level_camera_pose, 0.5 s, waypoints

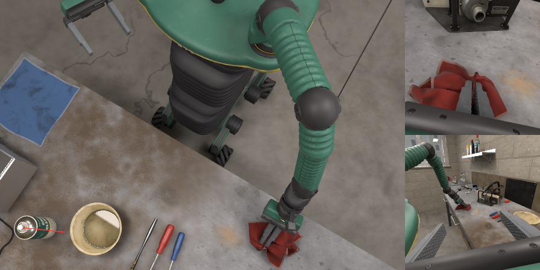R -262 1026 509, 57 21 -79, -77 -19 -60, 110. L 194 1321 -28, -32 75 -58, -87 0 49, 7. Camera 2240, 0 97 23, 100 0 0
R435756377557521421423481440110 L549830243468575442413500549007

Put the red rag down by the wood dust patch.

R434756377 L527831255459576449422500563007
